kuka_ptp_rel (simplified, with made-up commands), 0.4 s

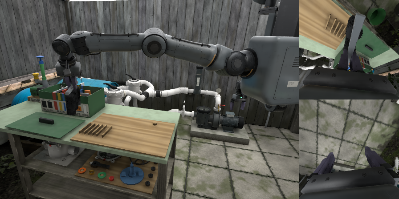R joints 27 1 4 72 -2 -99 -2, 582 -281 783, 0 0 -100, 0 100 0, 94. L joints -12 110 -58 28 4 77 101, 226 932 1126, 35 3 -94, 4 100 4, 13. Torso joints 411. Base. Camera -664 741 1373, 92 -19 -35, -20 -98 2

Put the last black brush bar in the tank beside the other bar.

R: PTP_REL {A1 0.14, A2 0.08, A3 0.05, A4 -0.13, A5 -0.03, A6 0.03, A7 -0.05}
L: PTP_REL {A1 0.47, A2 0.29, A3 -0.42, A4 0.77, A5 -0.06, A6 -0.41, A7 -0.01}
L: GRIP(8.3)
SET_base({forward 5.3, left 52.8, turn_left -2.97})
